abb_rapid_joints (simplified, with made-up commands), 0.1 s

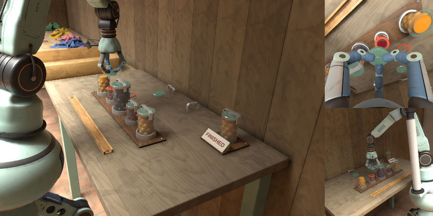R joints -35 8 117 -9 48 13, 319 224 149, 0 -1 -100, 88 47 0, 17, tips 0 -18 131, 14 8 131, -13 8 132. Torso joints 216. Base. Camera -39 -840 491, 45 79 -42, 87 -49 2
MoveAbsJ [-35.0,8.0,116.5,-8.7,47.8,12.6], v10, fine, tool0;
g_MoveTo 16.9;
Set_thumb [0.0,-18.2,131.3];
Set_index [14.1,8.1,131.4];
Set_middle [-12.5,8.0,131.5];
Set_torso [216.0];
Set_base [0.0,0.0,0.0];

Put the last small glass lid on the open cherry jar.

MoveAbsJ [-35.2,12.2,117.4,-9.2,42.1,13.1], v300, fine, tool0;
g_MoveTo 2.5;
Set_thumb [0.0,-13.7,128.9];
Set_index [6.5,4.0,126.8];
Set_middle [-4.9,5.1,127.3];
Set_base [0.0,-0.1,0.0];
